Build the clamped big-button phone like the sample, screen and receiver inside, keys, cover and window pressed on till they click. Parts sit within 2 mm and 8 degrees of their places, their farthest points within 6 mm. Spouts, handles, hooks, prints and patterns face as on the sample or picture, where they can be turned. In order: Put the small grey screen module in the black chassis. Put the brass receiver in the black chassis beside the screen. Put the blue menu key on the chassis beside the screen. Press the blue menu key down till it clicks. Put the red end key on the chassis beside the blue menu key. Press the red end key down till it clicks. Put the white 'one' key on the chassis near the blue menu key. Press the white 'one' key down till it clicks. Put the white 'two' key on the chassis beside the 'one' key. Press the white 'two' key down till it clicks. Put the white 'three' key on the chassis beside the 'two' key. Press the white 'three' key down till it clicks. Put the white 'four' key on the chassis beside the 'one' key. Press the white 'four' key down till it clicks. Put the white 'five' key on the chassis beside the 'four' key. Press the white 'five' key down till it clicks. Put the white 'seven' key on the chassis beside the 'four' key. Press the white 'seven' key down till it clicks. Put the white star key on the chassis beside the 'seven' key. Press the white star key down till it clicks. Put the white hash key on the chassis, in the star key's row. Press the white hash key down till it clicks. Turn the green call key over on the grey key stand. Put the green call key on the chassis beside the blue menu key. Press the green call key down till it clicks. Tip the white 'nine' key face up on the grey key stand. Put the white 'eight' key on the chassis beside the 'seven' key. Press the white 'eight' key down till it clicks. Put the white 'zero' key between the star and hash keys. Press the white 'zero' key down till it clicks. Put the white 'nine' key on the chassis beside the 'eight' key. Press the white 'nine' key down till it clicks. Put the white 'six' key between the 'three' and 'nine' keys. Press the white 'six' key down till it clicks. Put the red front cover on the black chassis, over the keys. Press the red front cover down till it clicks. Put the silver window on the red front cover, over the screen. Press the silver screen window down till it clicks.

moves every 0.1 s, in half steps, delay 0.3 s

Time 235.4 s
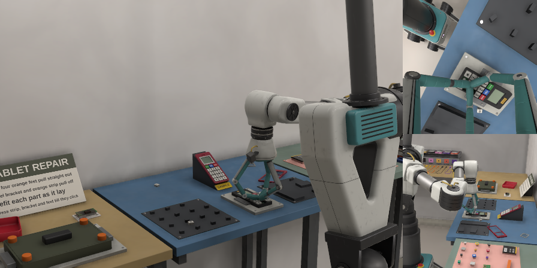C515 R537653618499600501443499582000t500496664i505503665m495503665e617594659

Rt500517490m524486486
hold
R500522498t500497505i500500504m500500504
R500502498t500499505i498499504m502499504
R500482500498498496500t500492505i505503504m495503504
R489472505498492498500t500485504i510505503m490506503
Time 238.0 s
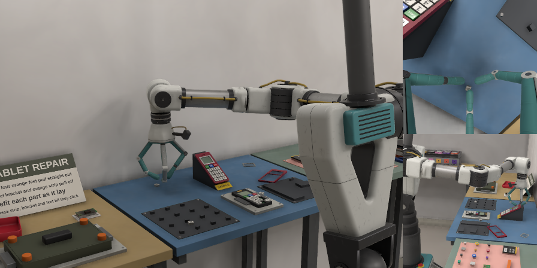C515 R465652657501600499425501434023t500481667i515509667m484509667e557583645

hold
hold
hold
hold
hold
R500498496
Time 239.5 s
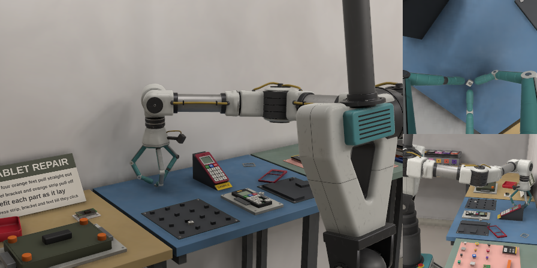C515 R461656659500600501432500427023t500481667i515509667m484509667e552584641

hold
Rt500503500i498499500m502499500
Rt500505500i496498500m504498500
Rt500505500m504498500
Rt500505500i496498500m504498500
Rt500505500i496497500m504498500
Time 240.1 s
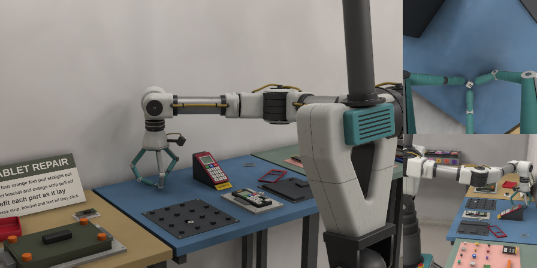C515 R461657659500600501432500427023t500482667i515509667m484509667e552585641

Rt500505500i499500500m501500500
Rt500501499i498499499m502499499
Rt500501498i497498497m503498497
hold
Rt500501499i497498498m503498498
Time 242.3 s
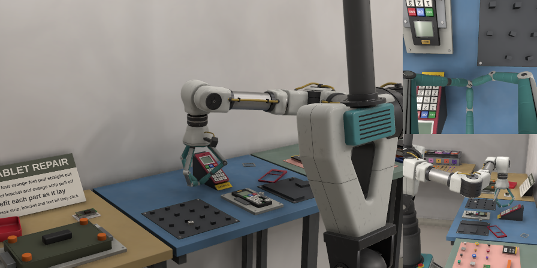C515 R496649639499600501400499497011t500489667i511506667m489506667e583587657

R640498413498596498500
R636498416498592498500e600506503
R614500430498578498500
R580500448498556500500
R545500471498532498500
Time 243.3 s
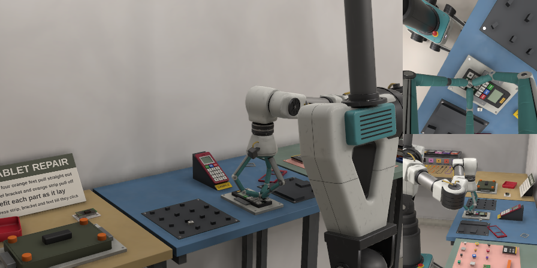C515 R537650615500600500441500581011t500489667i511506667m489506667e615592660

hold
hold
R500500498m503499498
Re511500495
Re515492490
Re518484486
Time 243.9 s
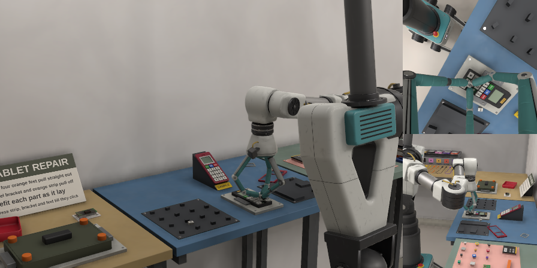C515 R537650615500600499441501581011t500489667i510507667m489506668e615592660

Re520478482
Re520476482
Re520474482
R498498496e518476486
Re513482489
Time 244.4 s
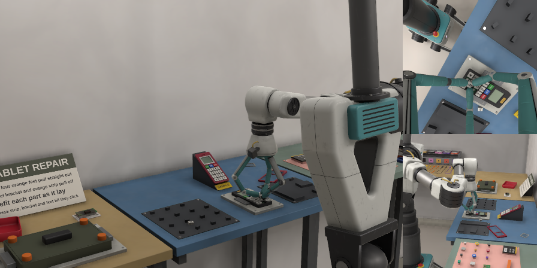C515 R537649615500600499441501581011t500489667i510507667m489506667e616590658

hold
hold
hold
R500496498
Rm503500498
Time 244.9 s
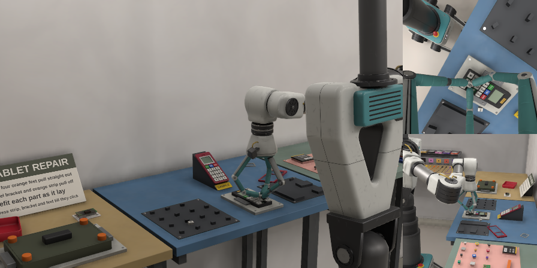C515 R537650615500600499441501581011t500489667i510507667m489506667e618586656

hold
hold
R505504494502504502500i498499500
R511508491502508502500m503499499
R511508491
R507504493
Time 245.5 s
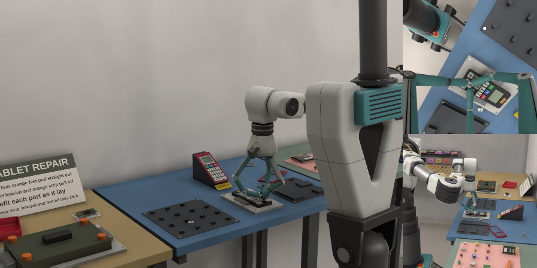C515 R537650615500600499441501581011t500489667i510507667m489507667e618586656

Ri497499498
hold
hold
R498500498500506498500
R496504498500512498500
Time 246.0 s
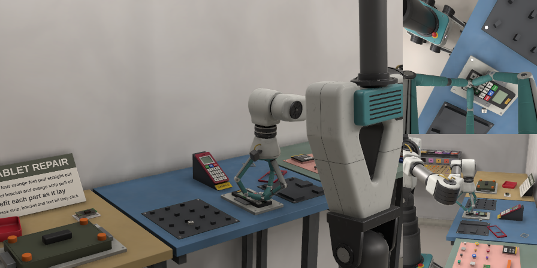C515 R539651614499600500444500583011t500489667i511507668m489507667e620587655

R496504498500512498500
R498504498
hold
Ri498499499m502499499
Rt500501500i499500500m501500500
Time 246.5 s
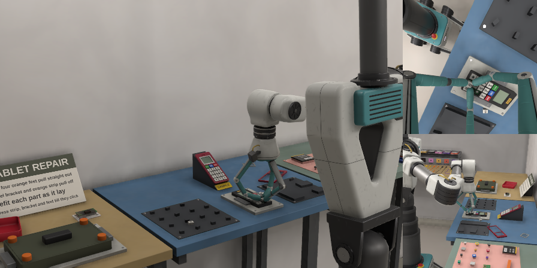C515 R538652614500600500447500585011t500489667i511506667m489507667e619587655

Rt500499500i501500500m499500500
Rt500498500i501501500m499501500
R498498498t500497500i502501500m498501500
Rt500497500i502502500m498502500
Rt500497500i502501500m498501500
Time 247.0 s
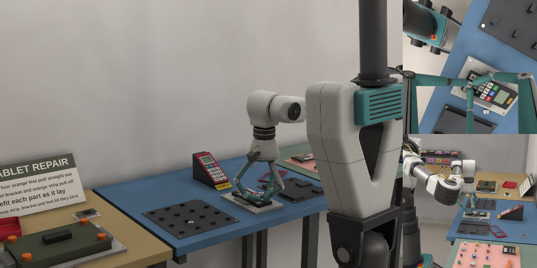C515 R538652615500600500449500586012t500489667i511507668m489507667e619587655

hold
Ri501500500
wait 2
R500492498
R500488498t500502501i497498500m502498500
R502490498t500504501i495497500m504497500
R504494498t500505500
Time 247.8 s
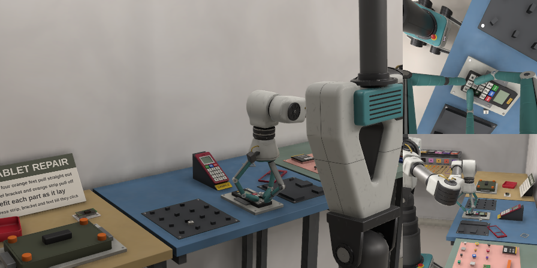C515 R538652615500600500448500586020t500484667i514508668m486509667e619588655

Rt500505500i495497500m504498500
R502500498t500505500i495497500m504498500
R500510496t500505500m504498500
R500522496t500505500i495497500m504498500
R500530496t500505500m504497500
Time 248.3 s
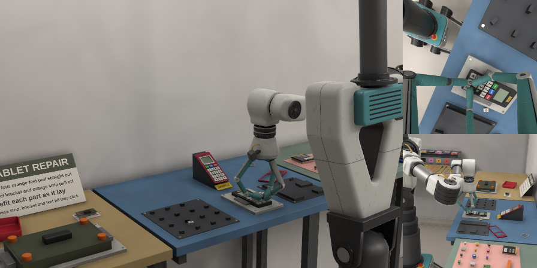C515 R539651615500600500448500586009t500489668i509505668m490506667e620587655

R500534498m504497500
R500534498t500507495i491494494m509495494
Rt500514490i482489487m518489487
Rt500519487i476486482m524486482
Rt500518489m523487485
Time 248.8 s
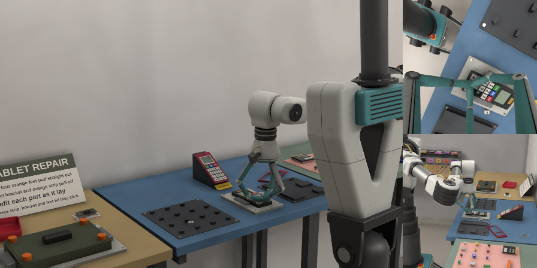C515 R539653615499600501448499586000t500495666i505503667m494504667e620588655

Ri477487486
hold
R502522498
R502502498t500517490
R498482496m522488487
R487472491t500510495i484491492m516491492
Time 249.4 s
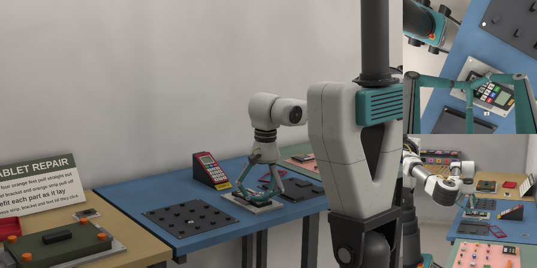C515 R539654615499600501448499586000t500497662i504503663m495503663e620589655

R468468478500502500500t500497500i499499499m502499499
R436474461500502500500t500488503i509505502m492505502
R406484443t500488503i510506502m491506502e384504495
R381492431500504500500e357508486
R368496423e346508475
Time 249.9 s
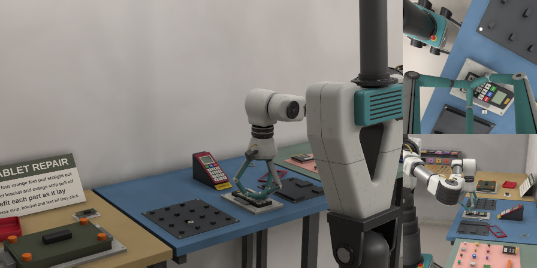C515 R535650612500600500449500586001t500492665i506503665m494503665e614588655

R364498421500504500500
R362498420
R366504421500504500500
R373510426
R396518438
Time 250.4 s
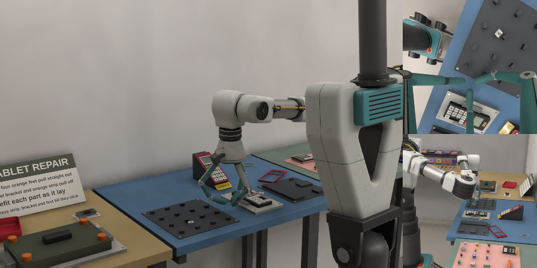C515 R510649598501600500451501587019t500484667i514508667m486508667e583589650

R425520454
R457516473
R479510486
hold
hold
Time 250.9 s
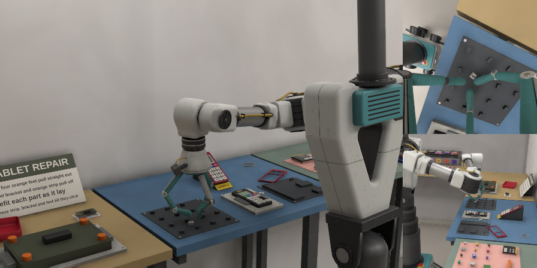C515 R491652588502600500452501588019t500484667i514508667m486508667e565591641

hold
R500498498
hold
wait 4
R498504500500488500500
R498510500500474502500
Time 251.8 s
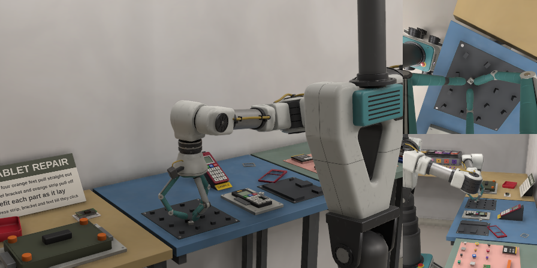C515 R490653587501600500452500588019t500484667i514508667m486508667e563592639

R498516500502470502500
R500516500502474500500
R500514500502484500500
R500510498
hold
hold
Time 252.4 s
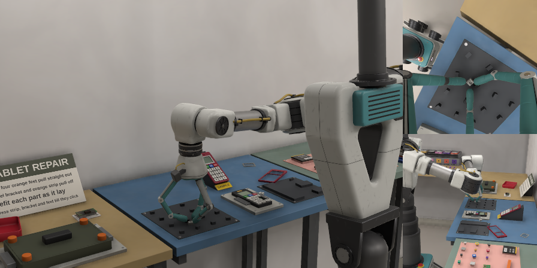C515 R489655587500600500441500581019t500484667i514508667m486508667e564592639

hold
Rt500503500i498499500m502499500
Rt500505500i496498500m504498500
Rt500505500
Rt500505500i496498500m504497500
Rt500501500i499499500m501499500
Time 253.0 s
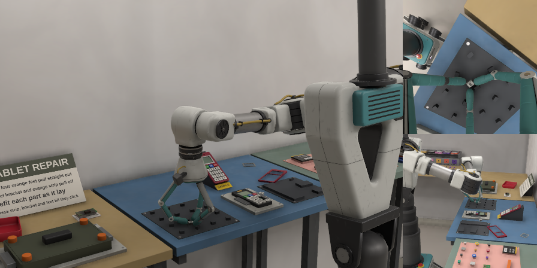C515 R489656587500600501438499579017t500485667i513508667m487508667e564592639

Rt500502498i498498498m503498498
hold
hold
Ri498499499m502499499
hold
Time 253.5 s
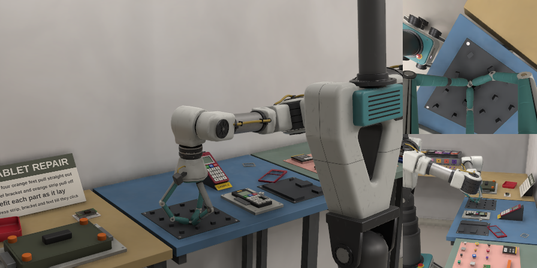C515 R489656587500600501438499579011t500489667i511506667m490506667e564592639

hold
R500488498
R502478500
R517464510500496500500e516476518
R538456522500494500500
R570462542500488500500
R598474559500484500500
R619488573500482498500
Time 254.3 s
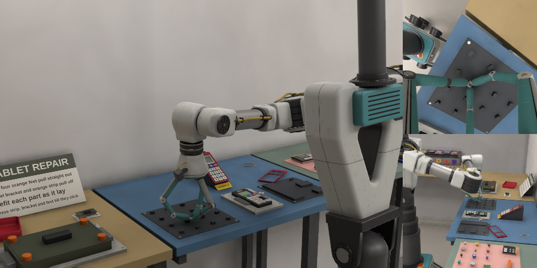C515 R490653588500600501437499578011t500489667i511506667m490506667e564591640

R630494581500480498500
R634496581500480498500
R636498581500478498500
R634498581500480498500e668474530
R626498576500480498500e663476518
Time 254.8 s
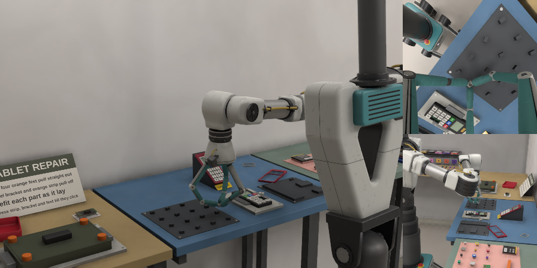C515 R511649601499600500429499571011t500489667i511506667m490506667e584588650

R606498564500484498500e640474509
R581500547500488498500t500501500i497500499
R549506528500492498500
R525510513
R510510503i498499499
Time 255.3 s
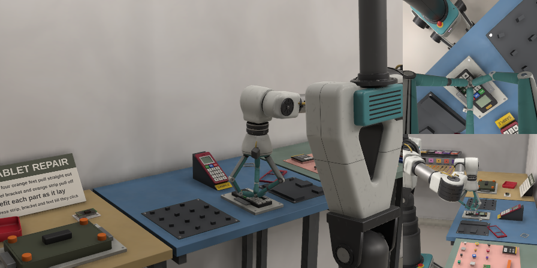C515 R535649617499600500421499561011t500489667i511506667m490506667e615584656

Rm503499498
hold
hold
hold
R498500498506492503500
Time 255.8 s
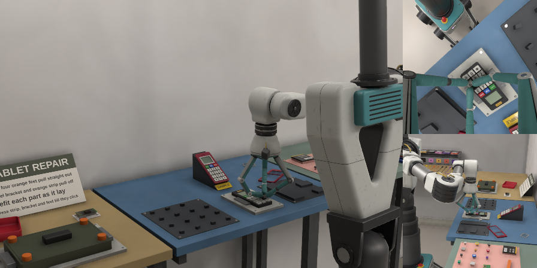C515 R540651620500600500419500558011t500489667i510507667m490506667e623583656

R498502498509486507500
R498504498
R498502498506492505500
hold
Ri499499499m502499499
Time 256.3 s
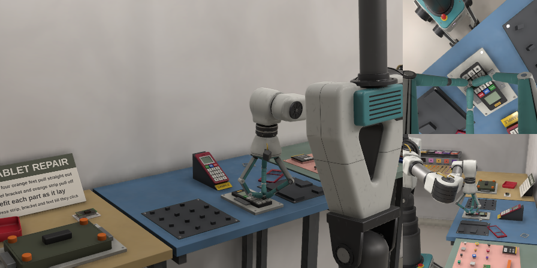C515 R540651620498600503417497555011t500489667i510507667m490506667e623584656

Rt500501500i500499500m501500500
R500498498t500499500i501500500m499500500
Rt500498500i501501500m499501500
Rt500497500i502502500m498501500
Rt500496500i503502500m497502500
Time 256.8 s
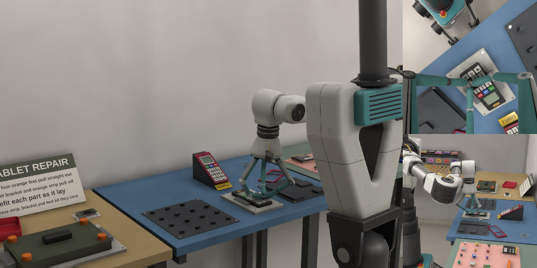C515 R539652620497600504415495553011t500489667i510507667m490506667e624584656

hold
Rt500498500i502500500m498501500
hold
hold
R500494498
R500490498t500503500i498499500m502498500
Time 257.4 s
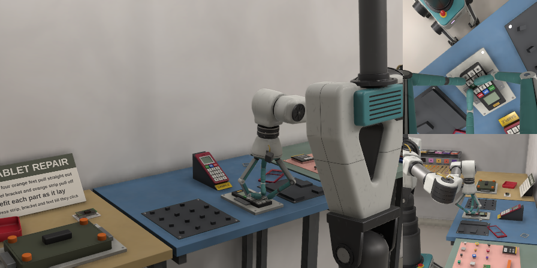C515 R539652620497600504415495553020t500484667i514508667m486508667e624584656

R500492498496500498500t500505500i496498500m504497500
R500494496493500493500t500505500
R500498496493500493500t500505500i496498500m504498500
R500500498t500505500i496498500m504498500
R500510498t500505500i496498500m504498500
R500522498t500505500i496498500m504498500
